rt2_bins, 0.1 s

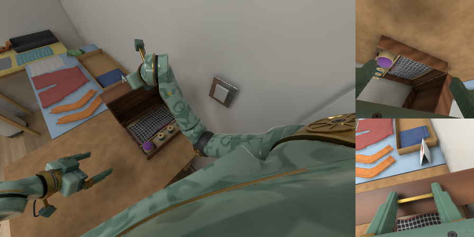R 549 -64 311, 77 23 -59, 28 -96 0, 50. L 350 185 159, 36 -54 -76, 83 55 0, 110. Base. Camera 112 -32 619, 51 -25 -82, -45 -89 0

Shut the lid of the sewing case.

0 119 126 125 127 132 128 151 128 128 128 128 128 128 0 128 128 128
